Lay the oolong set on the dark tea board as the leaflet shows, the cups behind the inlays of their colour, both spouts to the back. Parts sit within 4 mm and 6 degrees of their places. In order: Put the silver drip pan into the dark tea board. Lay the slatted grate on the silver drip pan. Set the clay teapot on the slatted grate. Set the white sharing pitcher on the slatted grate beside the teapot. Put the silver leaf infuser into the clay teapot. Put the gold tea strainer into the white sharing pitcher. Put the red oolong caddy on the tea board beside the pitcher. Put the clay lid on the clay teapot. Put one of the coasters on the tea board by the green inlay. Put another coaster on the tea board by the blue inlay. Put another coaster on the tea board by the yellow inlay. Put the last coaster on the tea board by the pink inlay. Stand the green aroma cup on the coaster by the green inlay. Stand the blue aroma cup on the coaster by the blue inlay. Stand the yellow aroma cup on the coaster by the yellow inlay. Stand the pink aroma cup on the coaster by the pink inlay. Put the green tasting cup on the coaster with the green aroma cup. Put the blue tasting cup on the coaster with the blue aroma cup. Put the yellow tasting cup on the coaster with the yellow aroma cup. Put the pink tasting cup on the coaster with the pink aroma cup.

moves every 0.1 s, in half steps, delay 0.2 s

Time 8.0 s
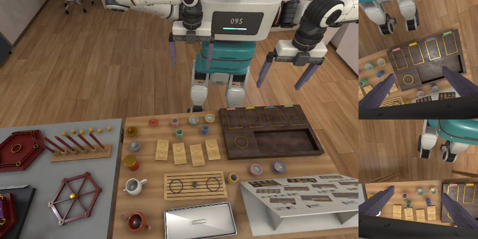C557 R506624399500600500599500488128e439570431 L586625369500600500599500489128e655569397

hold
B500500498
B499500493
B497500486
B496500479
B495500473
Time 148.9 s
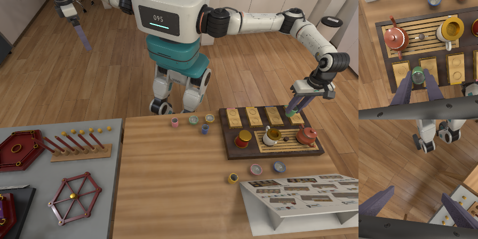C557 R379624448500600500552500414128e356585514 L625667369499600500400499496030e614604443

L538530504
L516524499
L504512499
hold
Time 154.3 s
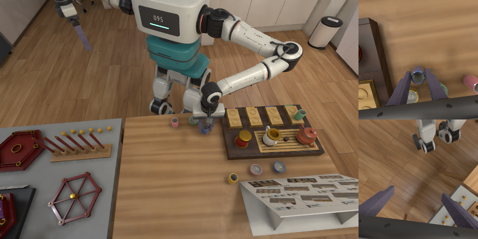C557 R379624448500600500552500414128e356585514 L523689360500600500400500496033e591606387

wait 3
L500486500
L501468499
L508448500
L520438504
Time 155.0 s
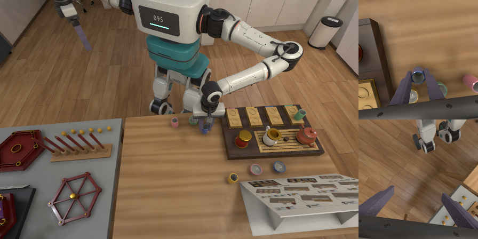C557 R379624448500600500552500414128e356585514 L523686360500600500400500496032e592605387

L548444506
L577458509
L593472511
L599480511
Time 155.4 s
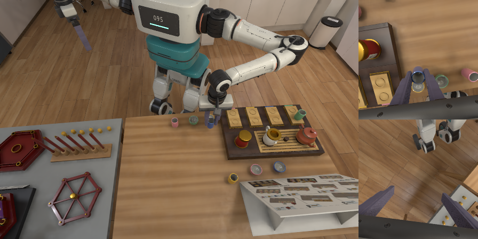C557 R379624448500600500552500414128e356585514 L534674361500600500400500496032e600603397

L600482510
L600484510e536504583
L601488511e528508582
L601488511e518508578
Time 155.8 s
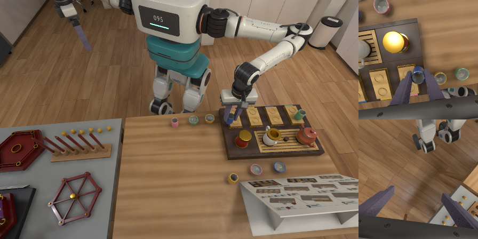C557 R379624448500600500552500414128e356585514 L556670363500600500400500496032e610603416

L601486511e513508569
L601486511
L601488511
L601492511
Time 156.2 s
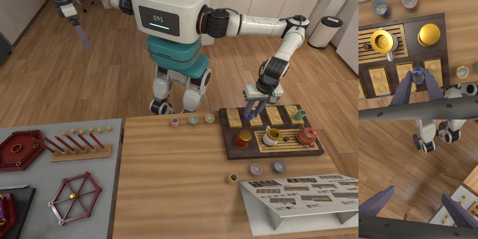C557 R379624448500600500552500414128e356585514 L579667366500600500400499496032e613604433

L600500510e502504544
L597512510e500508533
L579524507
L558530505
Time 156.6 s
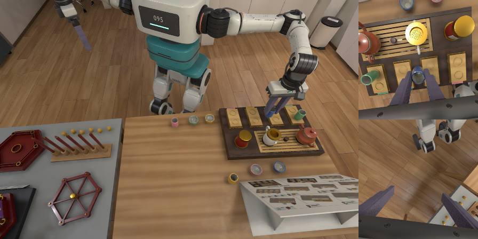C557 R379624448500600500552500414128e356585514 L601667369499600500400499496032e614605442

L534528505
L515522502
L504512499
hold
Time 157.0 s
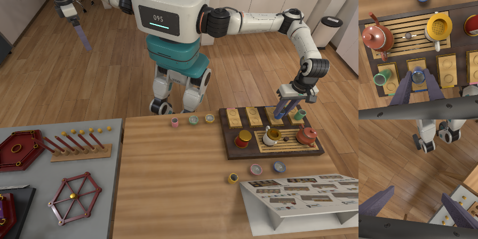C557 R379624448500600500552500414128e356584514 L610673369500600500400500496032e614605444

hold
hold
L500506500
L500512500
L499512499
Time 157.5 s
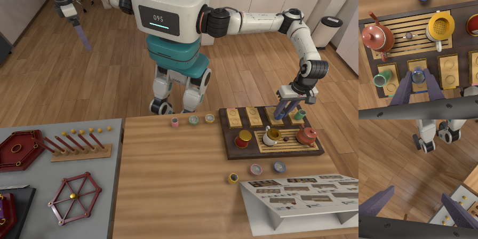C557 R379624448500600500552500414128e356584514 L610673369500600500400500496032e614605444

L499510499500498500513
L500506500
hold
L500502500
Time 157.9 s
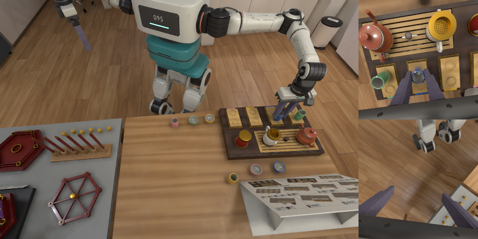C557 R379624448500600500552500414128e356584514 L610676369500600500400500495033e614605444

hold
L500500500
hold
hold
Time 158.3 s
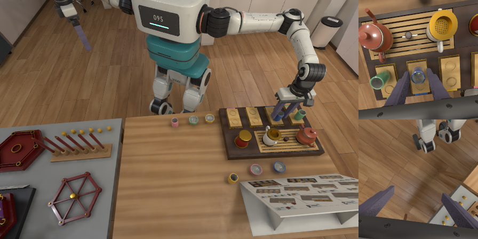C557 R379624448500600500552500414128e356584514 L610676369500600500400500495045e614605444

hold
L500482500
L499464499
L489450491e501502489
L477444475500500500503
L457454452
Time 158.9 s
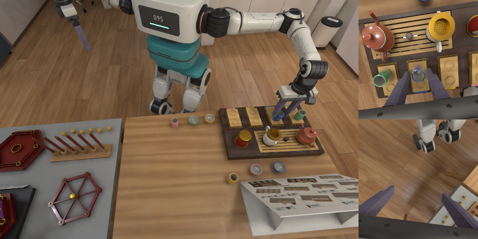C557 R379624448500600500552500414128e356585514 L610671369500600500400500495045e614605443

L440470433
L431486422
L429500421
L429506421
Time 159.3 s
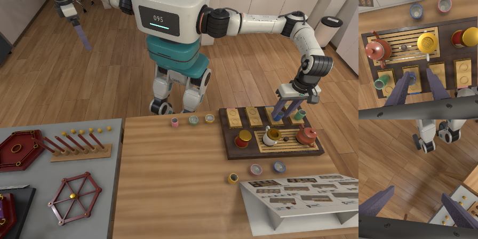C557 R379624448500600500552500414128e356585514 L599662357500600500400500495048e613603427

L429506421499502501500
L428506419
L428506419
L428508422
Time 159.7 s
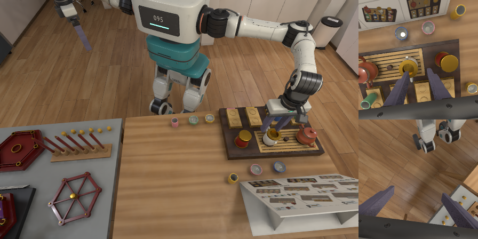C557 R379624448500600500552500414128e356585514 L583663339500600500400500496048e606602407

L429512424
Re500500500 L431522422e439498423
L434532423
L435534424
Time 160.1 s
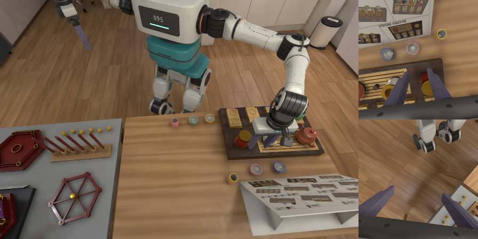C557 R379624448500600500552500414128e356585514 L567666322500600501400500496048e593602388

L437540430
L445538439
L459536454
L476530470
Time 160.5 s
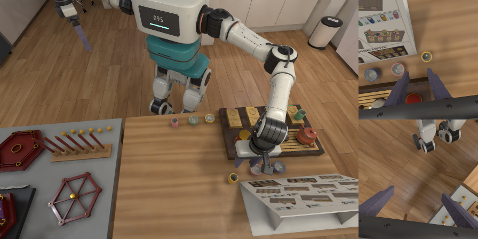C557 R379624448500600500552500414128e356585514 L552674306500600501400500496048e576605374

L492524485
L499512496
L500504500
hold
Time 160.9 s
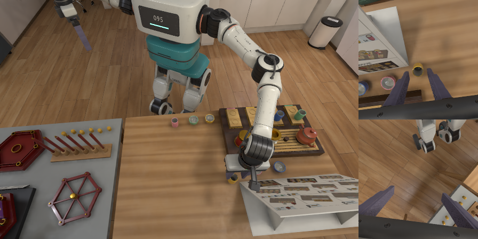C557 R379624448500600500552500414128e356585514 L547680300500600500400500496048e570607371

hold
L501514499
L501530501
L500538500
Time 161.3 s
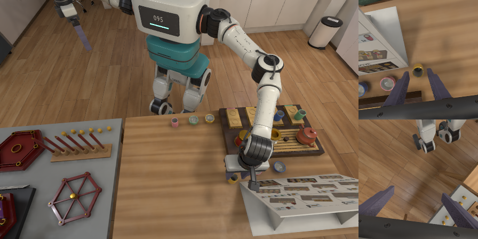C557 R379624448500600500552500414128e356585514 L547680300500600500400500496048e570607372

L500536500500500500460
L500526500500500500460
L500516500500500500460
hold
